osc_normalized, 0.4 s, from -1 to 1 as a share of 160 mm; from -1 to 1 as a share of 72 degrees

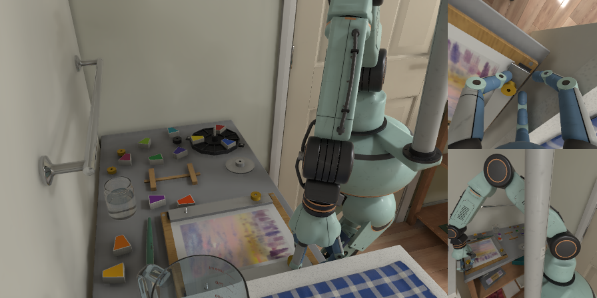R 307 389 864, 1 0 -100, -5 100 0, 40, tips 0 -29 147, 24 14 146, -24 14 146. Base. Camera 599 806 1425, -23 -83 -51, -96 26 0

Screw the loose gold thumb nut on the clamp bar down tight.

[0.148, -0.233, -0.002, 0.000, 0.000, 0.000, 0.44, 0.000, -0.001, -0.004, 0.000, 0.000, 0.000, 0.000, 0.000, 0.000, 0.000, 0.000, 0.000]
